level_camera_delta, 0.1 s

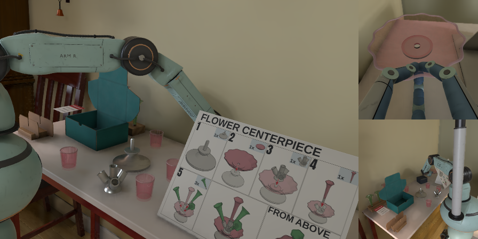R 342 451 874, 78 41 -48, -63 45 -64, 0, tips 0 -5 147, 6 4 146, -10 7 146. Base. Camera 1306, 3 31 95, 100 -9 0

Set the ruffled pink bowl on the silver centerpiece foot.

R500490501495500491521t500522486i476486480m525484481 B500500500
